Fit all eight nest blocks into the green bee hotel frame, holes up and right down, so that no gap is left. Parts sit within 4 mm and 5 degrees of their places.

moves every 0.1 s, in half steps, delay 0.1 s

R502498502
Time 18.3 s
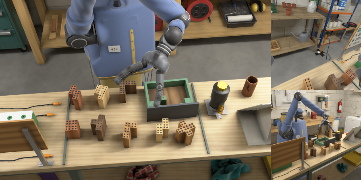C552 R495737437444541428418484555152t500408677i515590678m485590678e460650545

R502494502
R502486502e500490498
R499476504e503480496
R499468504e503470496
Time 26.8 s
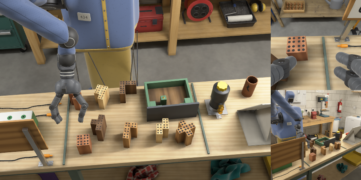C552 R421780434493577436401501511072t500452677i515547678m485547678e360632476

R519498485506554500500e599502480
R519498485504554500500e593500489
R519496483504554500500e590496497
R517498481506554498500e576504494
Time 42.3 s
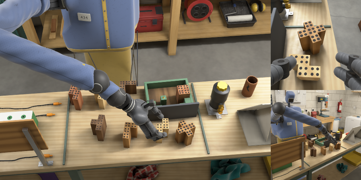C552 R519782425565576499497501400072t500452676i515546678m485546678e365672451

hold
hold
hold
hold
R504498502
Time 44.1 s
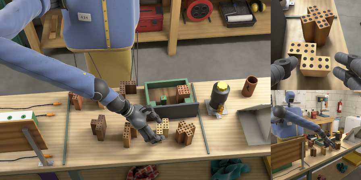C552 R517795429566575499498500400066t500455676i515544678m485544678e365680449

Ri500499500m500499500
Rt500503500i500496500m500496500
Rt500512500i500488500m500488500
Ri500488500m500488500
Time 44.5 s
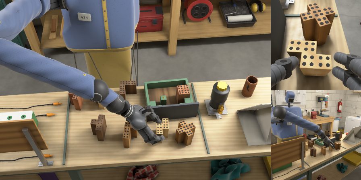C552 R517796429566575499498500400061t500458677i515541678m485541678e365680449

Rt500506499i500496500m500496500
Rt500511497i500493498m500492498
Rt500520493i500487496m500486496
Rt500521494i500485496m500485496
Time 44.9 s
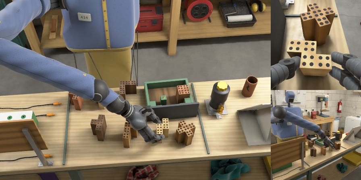C552 R517796429566575499498500400050t500463677i515536678m485536678e365680449

R502490502t500523494i500482496m500482496
R502482502t500522494
R502472502
R502466504
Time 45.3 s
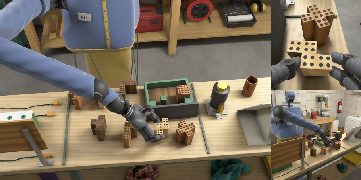C552 R517794429566575499498500400049t500464676i515536678m485536678e364678449

R502474504
hold
hold
hold
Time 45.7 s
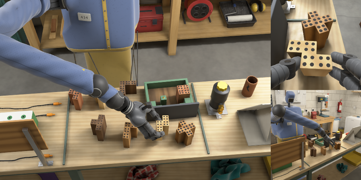C552 R517790429566575499498500400049t500464676i515536678m485536678e364676450

R502476502
R502452502
R502424502
R502404502e487444525
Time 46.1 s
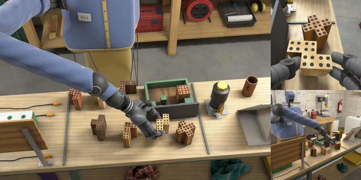C552 R517783429566575499498500400049t500464676i515536678m485536678e362671452

R502390502
R502384502
R502386500500500500500
R504386500
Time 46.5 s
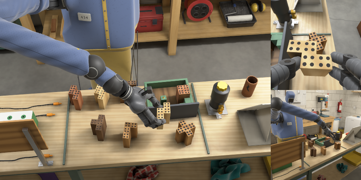C552 R517759429566575498498500400049t500464676i515536678m485536678e359657459

R502388502e490446533
R502388502
R504388502
R502398502
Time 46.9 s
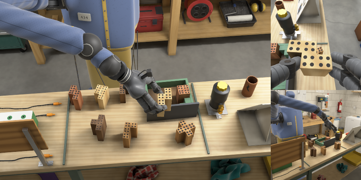C552 R517735429566575498498500400049t500464676i515536678m485536678e357645467

R502420502
R502446502
R504474502
R504490502
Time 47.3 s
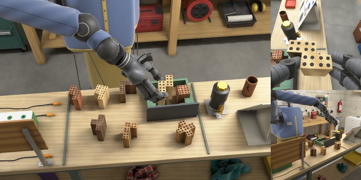C552 R517720429566575499498500400049t500464676i515536678m485536678e357640471

hold
hold
hold
B499503499
B497508497
